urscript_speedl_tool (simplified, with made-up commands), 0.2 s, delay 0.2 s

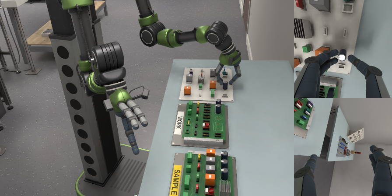R -67 529 636, 36 41 -84, 16 -91 -38, 126, tips 0 -75 146, 12 74 147, -12 74 147. L 298 742 1239, -9 100 2, 98 9 -18, 23, tips 0 21 146, 12 -20 147, -12 -20 146. Base. Camera 787, -4 54 84, 100 8 0

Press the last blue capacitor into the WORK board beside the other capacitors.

right: speedl(in_tool([0.000, 0.000, 0.000, 0.00, 0.00, 0.00]), a=5)
right: rq_move(0)
right: set_thumb([0.000, 0.000, 0.000])
right: set_index([0.000, 0.000, 0.000])
right: set_middle([0.000, 0.000, 0.000])
left: speedl(in_tool([0.001, 0.000, 0.003, 0.00, 0.00, 0.00]), a=5)
left: rq_move(208)
left: set_thumb([0.000, 0.000, 0.000])
left: set_index([0.000, 0.000, 0.000])
left: set_middle([0.000, 0.000, 0.000])
set_base([0.000, 0.000, 0.00])
